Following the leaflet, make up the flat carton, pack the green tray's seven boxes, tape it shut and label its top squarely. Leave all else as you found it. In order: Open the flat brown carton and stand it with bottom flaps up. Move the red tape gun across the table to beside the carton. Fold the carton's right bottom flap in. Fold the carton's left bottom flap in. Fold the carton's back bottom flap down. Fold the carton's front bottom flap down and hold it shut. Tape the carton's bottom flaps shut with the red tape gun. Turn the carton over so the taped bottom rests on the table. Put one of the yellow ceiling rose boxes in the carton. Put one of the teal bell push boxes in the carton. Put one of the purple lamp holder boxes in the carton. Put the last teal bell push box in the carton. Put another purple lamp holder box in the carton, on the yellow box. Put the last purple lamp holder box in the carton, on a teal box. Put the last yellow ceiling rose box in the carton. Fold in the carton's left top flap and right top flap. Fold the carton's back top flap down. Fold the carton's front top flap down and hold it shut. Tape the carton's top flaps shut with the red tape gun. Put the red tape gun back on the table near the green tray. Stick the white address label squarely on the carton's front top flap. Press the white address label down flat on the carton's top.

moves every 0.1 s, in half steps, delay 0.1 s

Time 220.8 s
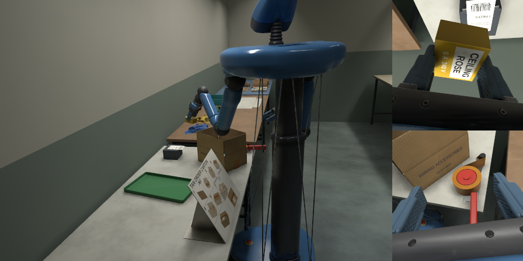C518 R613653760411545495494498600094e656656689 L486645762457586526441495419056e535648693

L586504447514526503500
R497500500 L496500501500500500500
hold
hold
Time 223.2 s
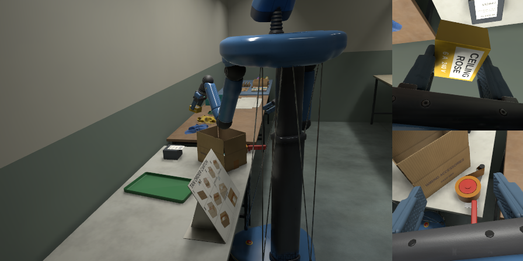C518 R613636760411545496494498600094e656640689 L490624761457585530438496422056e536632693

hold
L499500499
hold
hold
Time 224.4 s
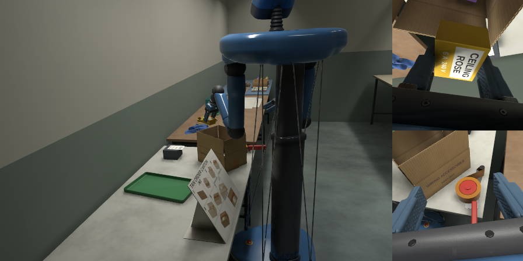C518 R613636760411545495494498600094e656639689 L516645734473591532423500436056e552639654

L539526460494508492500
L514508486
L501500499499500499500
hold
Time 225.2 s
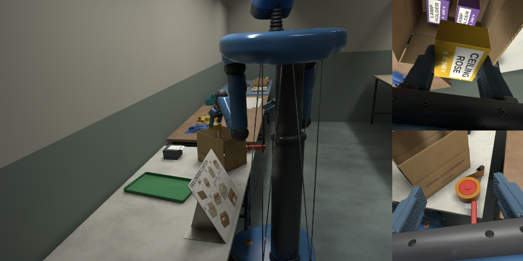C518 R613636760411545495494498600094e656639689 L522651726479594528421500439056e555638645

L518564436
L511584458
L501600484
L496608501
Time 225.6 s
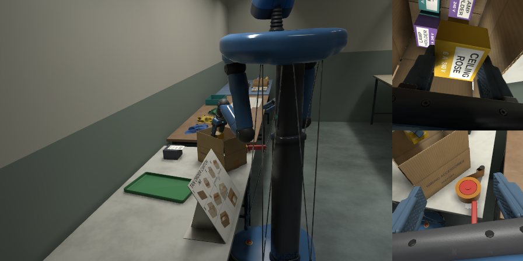C518 R613635759411545496494498600094e656639689 L524669717479594527421500439056e561634628

L494610509
L494602509
L496590504
L496572504
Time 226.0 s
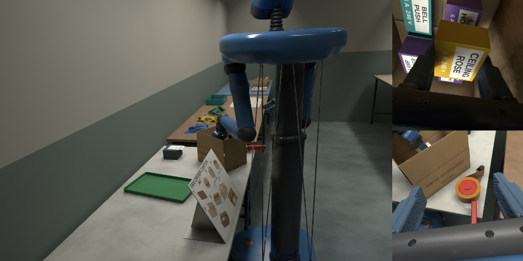C518 R613635760411545496494498600094e656639689 L524690718483596523420500439056e561634630

L490564507509498508511
L496526504
hold
L500498500501500501500
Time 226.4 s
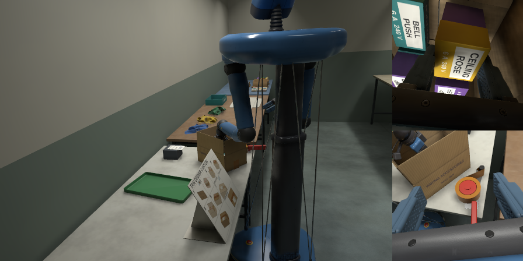C518 R613636760411545495494498600094e656639689 L523698719480594526421500439060e561634629

L499498501
hold
hold
hold
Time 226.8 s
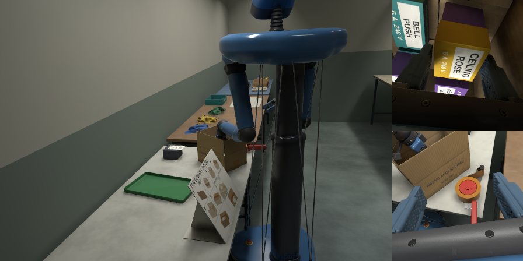C518 R613636760411545496494498600094e656639689 L523698719479594526421500439067e561634629

L501456499
L506414494
L507388490
L507376490
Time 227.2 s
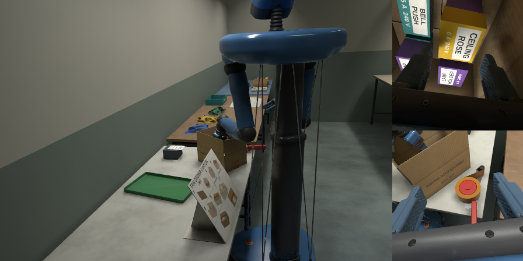C518 R613636760411545495494498600094e656639689 L523683718479594527421500439067e561633627

L506370497
L506376511500504500526
L510406547499520501500
L517440579494536503500
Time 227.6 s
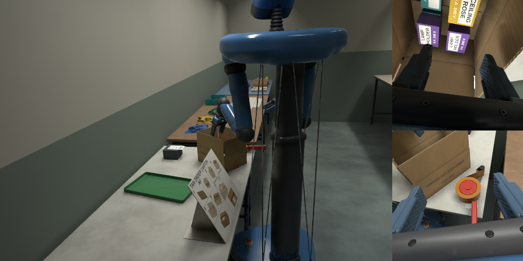C518 R613635760411545496494498600094e656639689 L525657722480594528417500444075e557636636

L525466603493550504500
L532484613494558506500
L537492610494560509500
L540492602494560509500
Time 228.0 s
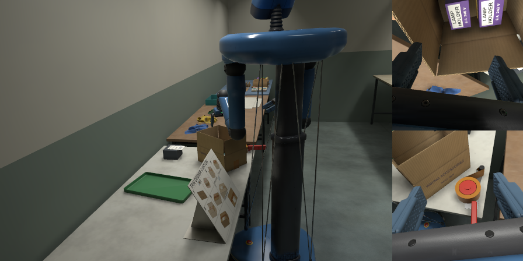C518 R613636760411545496494498600094e656639689 L532653745488595530402493482093e550639660

L543494596494560509500
L543496596493560507500
L543496596493560507500
L542496595492560509500
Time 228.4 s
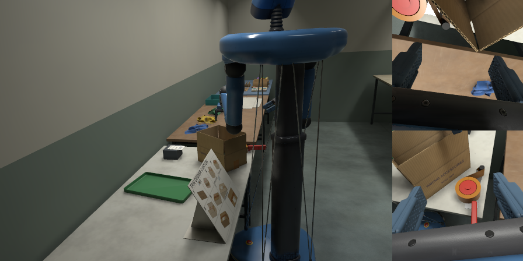C518 R613636760411545496494498600094e656639689 L541652766495596528405487528093e549636681

L543496590489560509500
L544492589489560509500
L543490585489560509500
L541488580487558507500
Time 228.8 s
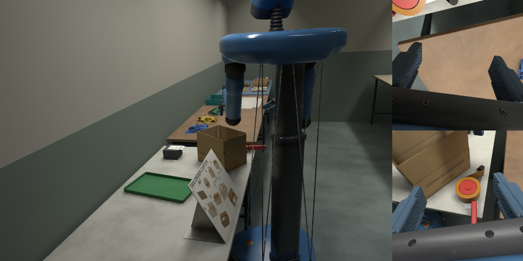C518 R613636760411545496494498600094e656639689 L551650786500598520429486569093e551628702

L541484575486556506500
L539482569483554506500
L536480561483550506500
L530480549484544504500
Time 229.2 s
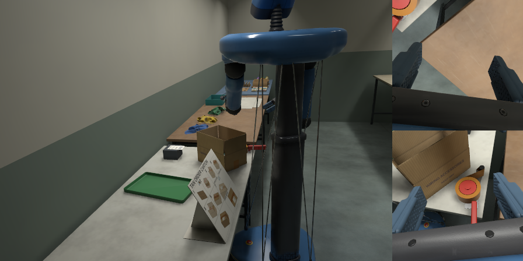C518 R613636760411545496494498600094e656639689 L560647802501600507463494593093e555613721

L517488528490526501500
L506496508497508500500
hold
L497498497501500501500
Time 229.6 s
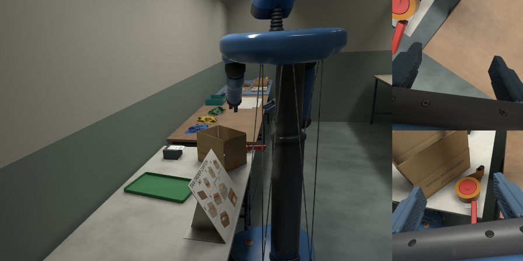C518 R613636760411545495494498600094e656639689 L562645805501600502474498597093e556607727

hold
hold
B499500501
B495501509
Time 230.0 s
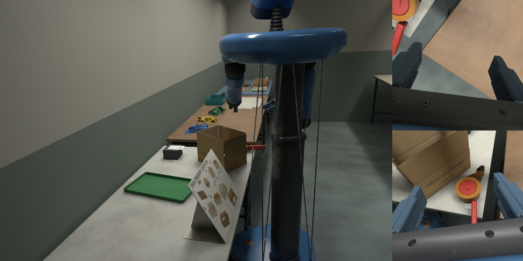C518 R613636760411545495494498600094e656639689 L562645805500600502474498597093e556607727

L501500499 B487504523
B477506540
B469508553
B463509563
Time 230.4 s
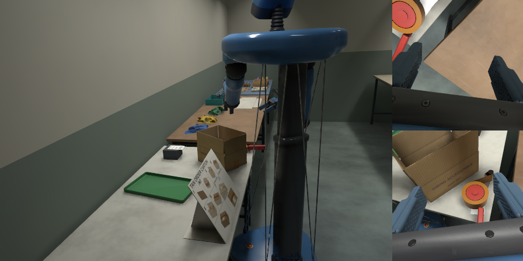C518 R601636752412545485483498598094e652639685 L546646791500600502464498593093e548607711

B460510567
B461509567
B464508563
B469507554
